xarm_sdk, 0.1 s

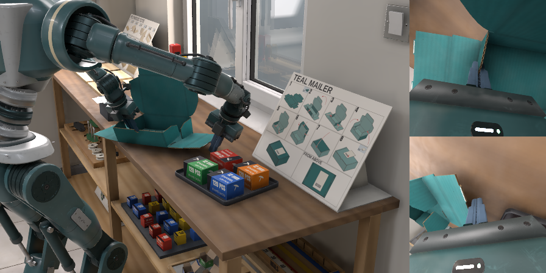R 470 -327 22, -4 42 -91, 5 -90 -42, 0. L 465 21 18, 44 -11 -89, -1 -99 11, 2. Base. Camera -821 -1225 669, 76 55 -36, 58 -81 -1
right.set_servo_cartesian([469.6, -327.0, 22.3, -154.9, 1.1, 3.4])
right.set_gripper_position(0)
left.set_servo_cartesian([464.8, 20.8, 18.0, 172.9, -25.7, 2.5])
left.set_gripper_position(17)
base.move(0.0, 0.0, 0.0)

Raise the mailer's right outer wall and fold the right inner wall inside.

right.set_servo_cartesian([469.8, -319.9, 40.4, -152.6, 1.1, 3.5])
right.set_gripper_position(38)
left.set_servo_cartesian([461.1, 19.3, 8.1, 173.3, -24.9, 1.3])
left.set_gripper_position(0)
base.move(0.1, 0.1, 0.0)
